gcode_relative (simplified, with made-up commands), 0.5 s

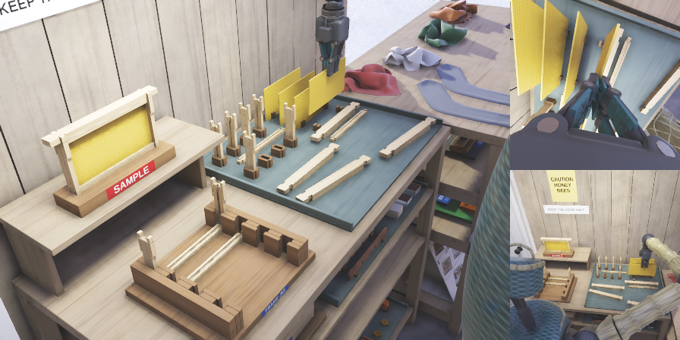R 768 -519 1045, 2 0 -100, -100 0 -2, 2. Base. Camera 83 707 1614, 53 -65 -55, -80 -60 -5

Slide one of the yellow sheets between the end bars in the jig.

G91 G1 X-23.0 Y107.8 Z34.7 A0.0 B0.0 C0.0 S0.0
